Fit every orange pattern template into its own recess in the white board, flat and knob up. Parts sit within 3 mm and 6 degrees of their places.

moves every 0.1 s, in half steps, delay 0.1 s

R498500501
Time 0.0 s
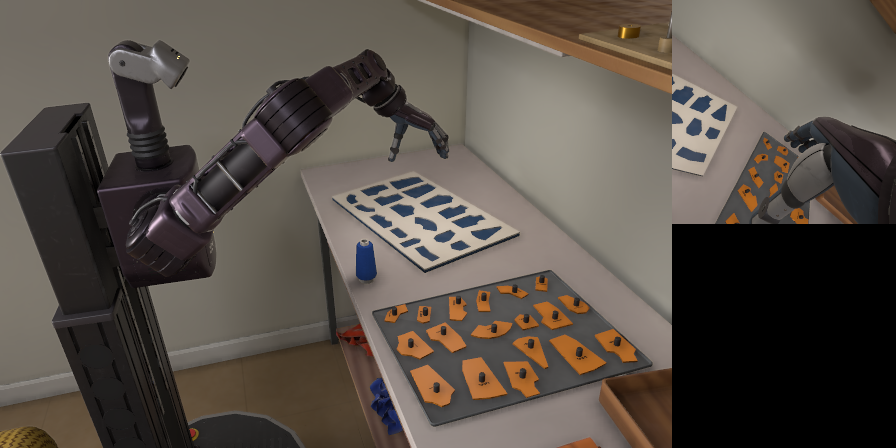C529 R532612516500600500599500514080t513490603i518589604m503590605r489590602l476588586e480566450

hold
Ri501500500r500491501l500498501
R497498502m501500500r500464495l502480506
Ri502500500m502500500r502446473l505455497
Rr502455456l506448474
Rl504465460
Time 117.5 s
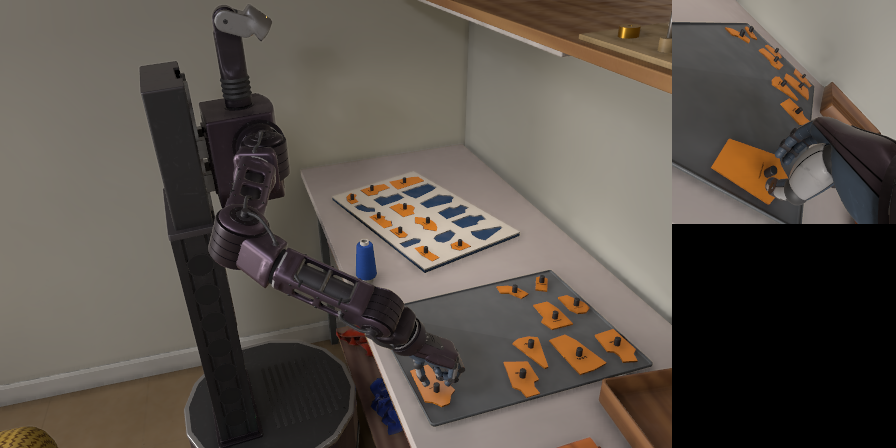C529 R530687437500600500599500515024t513521604i520558605m505558605r492534555l482533550e451618456

R499514503
R499508503t500504500i500496500m500495500
Rt500506500i500494500m500495500
R501500502t500506500i500494500m500495500
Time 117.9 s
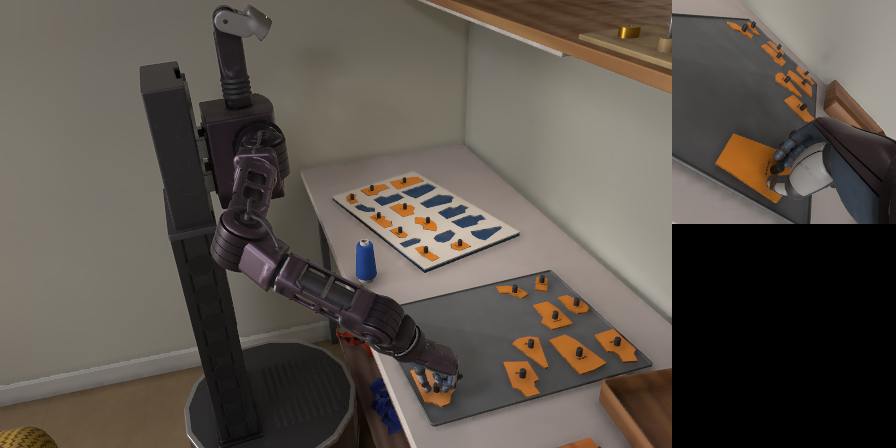C529 R530690437500600500599500514016t513525605i520554605m505553605r492534555l482533550e452619456

R501500502t500505500i500495500m500495500
Rt500505500i500494500m500494500
Rt500504500i500494500m500494500
Rt500501499i500499499m500496499
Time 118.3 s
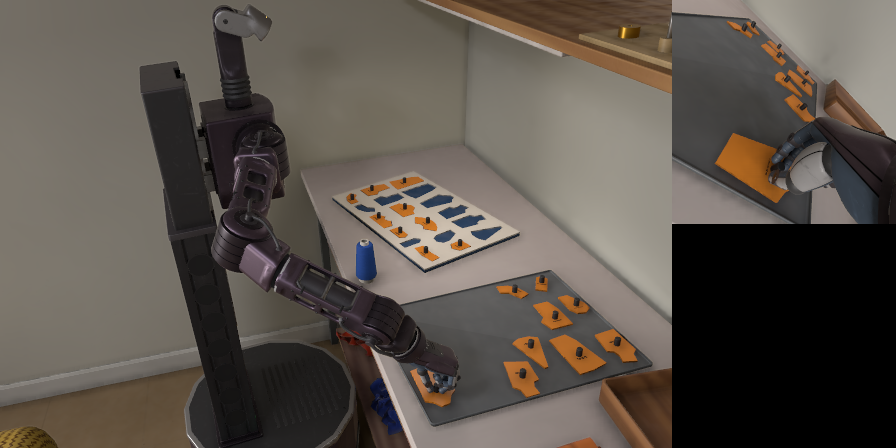C529 R530690437500600500599500514005t513530605i520549606m505547606r492534555l482533550e452619456

Rt500507497i499497498m500498498l501500499
R499498503t501512495i499496497m500497497r500500498l501500498
R499488503t501511497i499496499m500498499
R500476504t501508498r500500497l501500498
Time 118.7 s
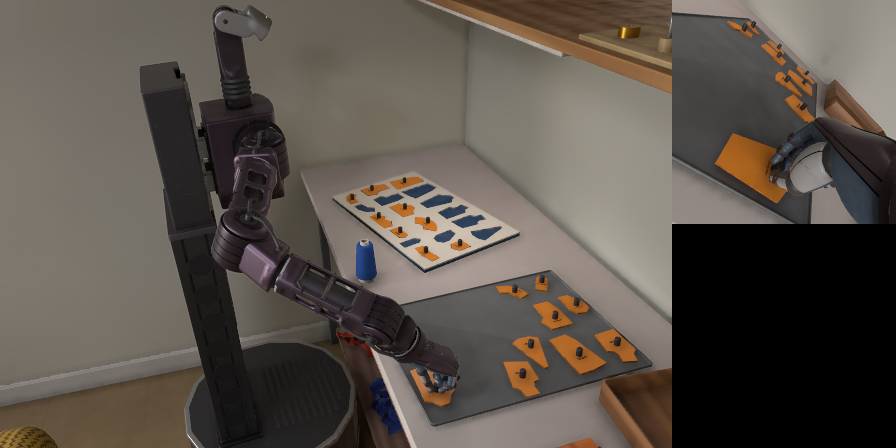C529 R530690437500600500599500515004t513531604i520548605m505547605r492534555l482533549e452619456

R501460509500498500500m500497499l500500498
R503450520500496500500i499495498m499496498r500500498l500500498
R507454541500490500500r500500498l500500498
R511466564500484500500r500500498
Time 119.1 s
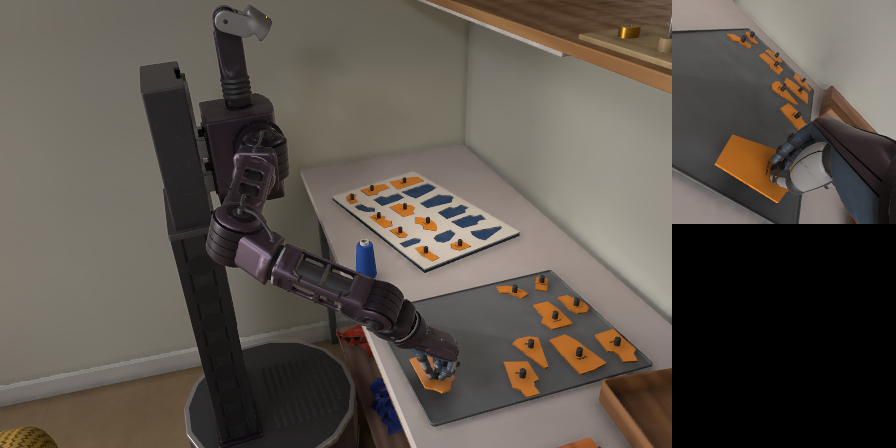C529 R530682439500600500599500516004t513531605i520548606m505547606r492533552l482533547e450617456

R516482589500476500500l500501498
R519494606500472500500r500501498
R522498618500470500500t501508497e521498499
R522500623500468500500t501509497i499495498l500501499e528500499
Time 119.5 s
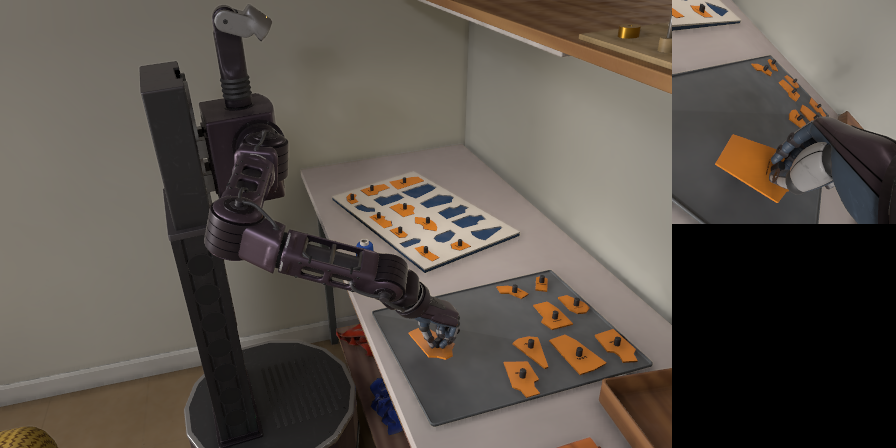C529 R533679457500600499595500532004t513531605i520548605m505547605r492534550l482534545e450613456

R521500624500466500500t501510497i499494498m500496498r499501499e535504499
R521500624503466501500r499501499l500501499
R521498624503468501500r499501498l500501499
R521498624500468500500t501509497
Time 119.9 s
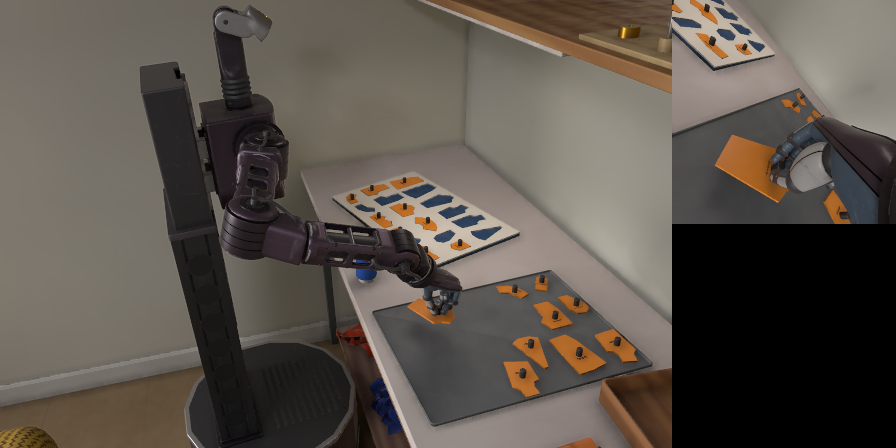C529 R538679481500600500585500552003t513532605i520548605m505546605r491535549l482535544e456614456

R521500624500468500500
R522500623500468500500
R522498623502468499500
R521498624502468499500
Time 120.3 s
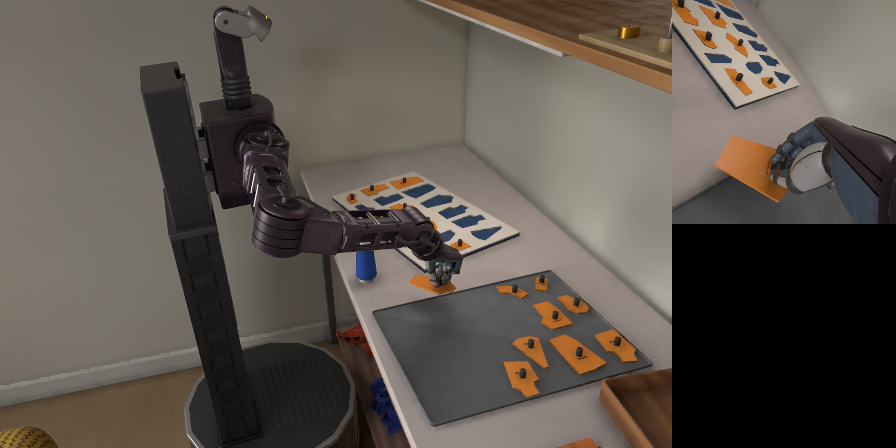C529 R542679504500600500572500570003t513532604i520548606m505546605r491535547l482535543e468615458

R520500622500468500500
R520500622500468500500
R520500622500468500500
R520498622502468499500e594512552
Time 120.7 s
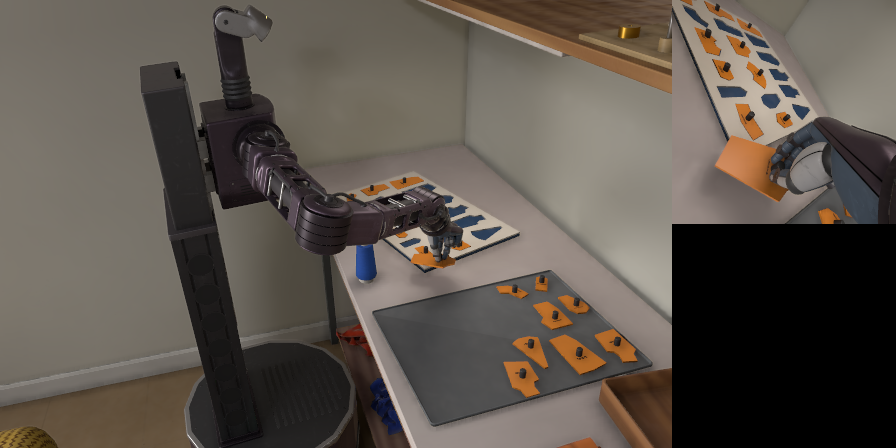C529 R546679528500600500555500584003t513532604i520548606m505546605r491535547l482535543e486618463

R520498622502466499500
R521498621502468499500
R520500622500468500500
R520500622500468500500
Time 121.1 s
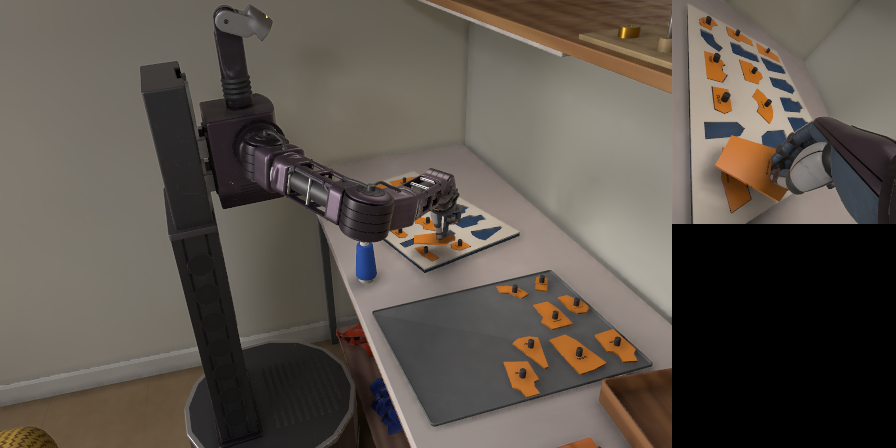C529 R550679552500600500535500594003t513532604i520548606m505546605r491535547l482535543e504621475

R519498620500468500500
R518498623502468499500e570508600
R519498620502468499500
R520498622501468497500
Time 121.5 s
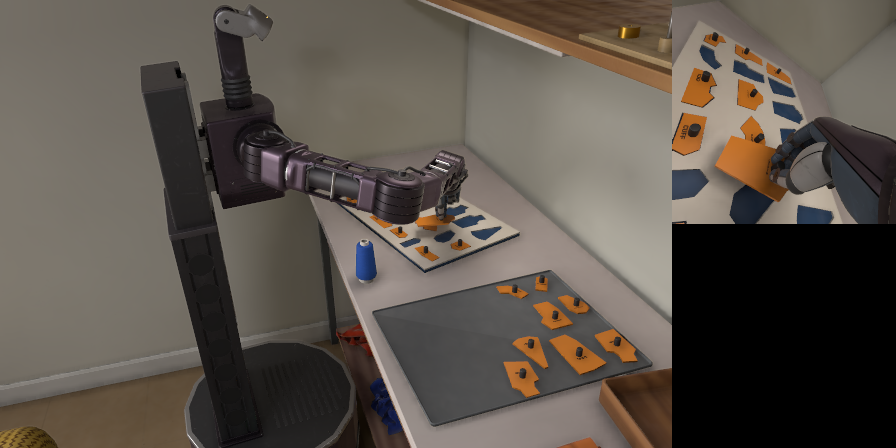C529 R554679576500600500513500599003t513532604i520548606m505546605r491535547l482535543e520624493

R519498620502468499500
R519498620502468499500
R517502614500470500500
R516504605499472498500
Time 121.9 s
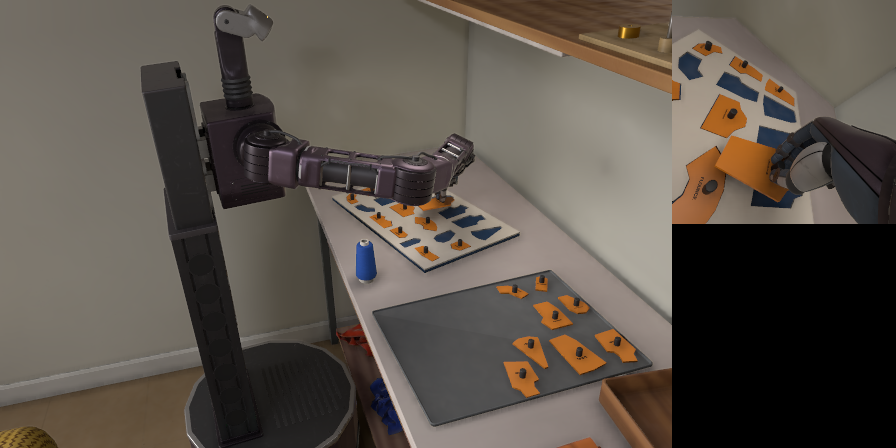C529 R558679600499600501491499600003t513532604i520548606m505546605r491535547l482535543e529627517

R512510587501478497500
R510516569502482499500
R507518545502488499500
R504516528t502509497i498493497r500501499
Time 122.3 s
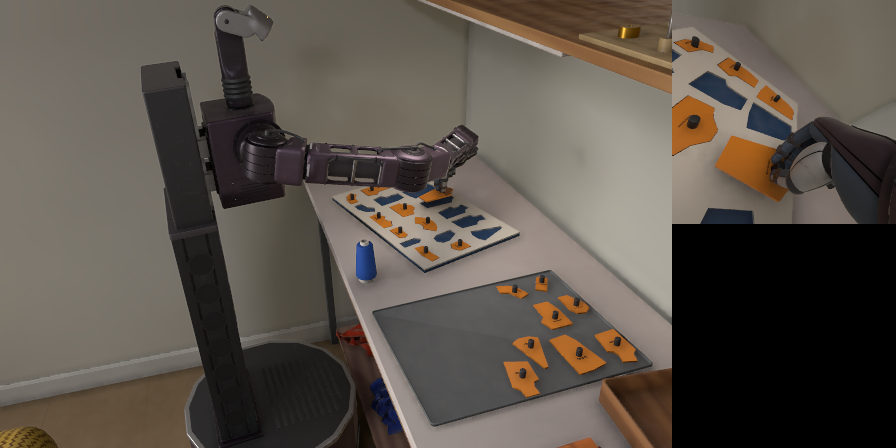C529 R561682617499600501475499597003t513532604i520548606m505546605r491535547l482535543e529631542

R501510513499498498500
hold
hold
hold
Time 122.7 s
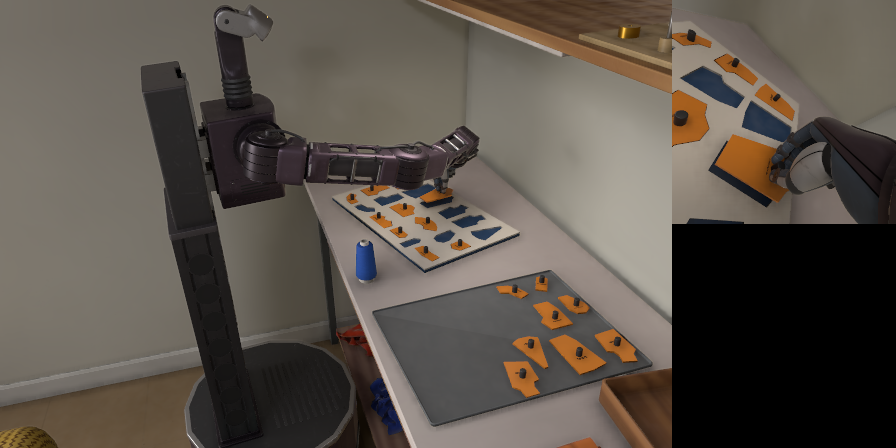C529 R561683618500600501474499597003t513531605i520548605m505546605r491536547l482535543e529632545

R499508498500502500500e500500500
R499518498498504501500e498502501
R499522498
R498518501
R498512501
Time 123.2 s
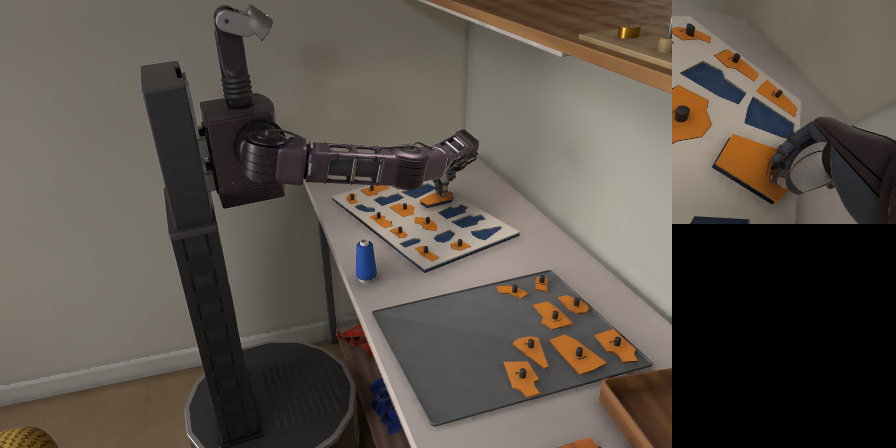C529 R562687618499600500476500597003t513531605i520548605m505546605r491536547l482535543e529633546

R498510501
hold
hold
hold
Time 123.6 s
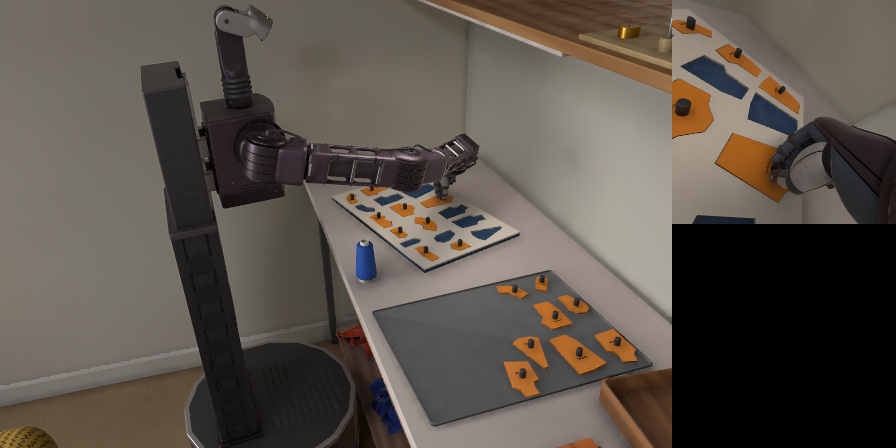C529 R562689618499600500476500597003t513531605i520548605m505546605r491536547l482535543e528634546

Rt501505498i499497499m500499499
Rt500501500i500499500m500499500
Rt500498500i500502500m500502500
Rt500496500i500504500m500504500
Rt500490500i500510500m500511500r500500501l500500501
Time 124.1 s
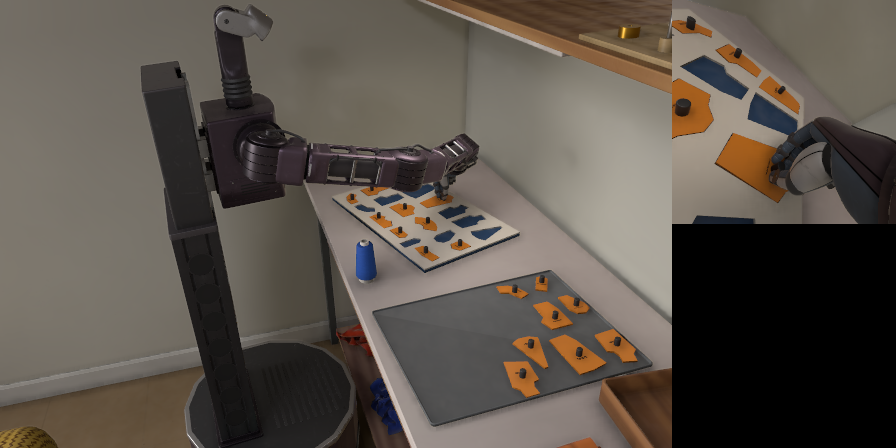C529 R562689618499600500476500597005t513530605i520549605m505547605r491536547l482535543e528634546

Ri500511500m500512500r500497503l500498504
Rt500494500i500506500m500507500r500498505l500499503
Ri500501500r500499503l501498505
Rr500500502
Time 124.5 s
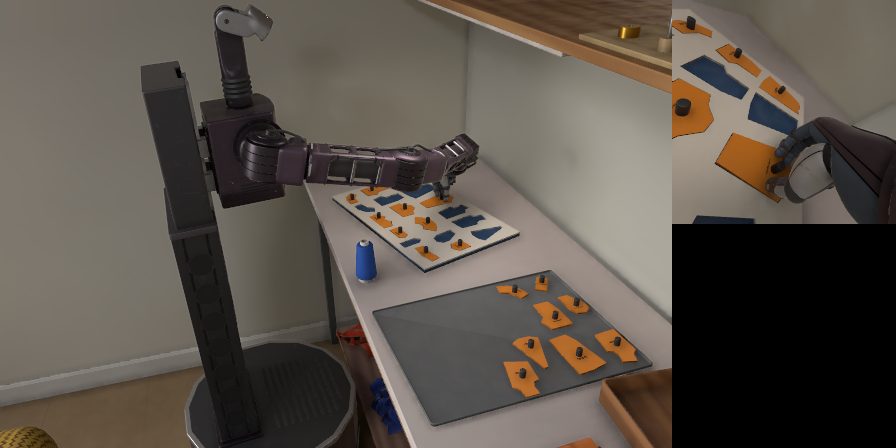C529 R562689618499600500476500597025t512521605i520559605m505558605r491534550l481534546e528634546

Rr500501503
hold
Rr500500503l500500501
R498498501l500500501
